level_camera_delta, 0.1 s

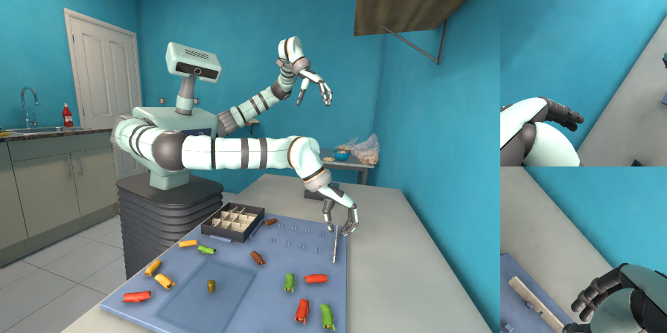R 211 276 523, 0 100 0, 93 -1 -36, 13, tips 13 26 105, 18 52 105, 3 52 105. L 210 -17 847, 0 100 0, -82 0 57, 81, tips 13 10 103, 18 -89 104, 3 -90 105. Camera 329, 0 24 97, 100 -2 0

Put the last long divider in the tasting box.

R499513501500501500499t500502500i500499500m500499500 L500500500
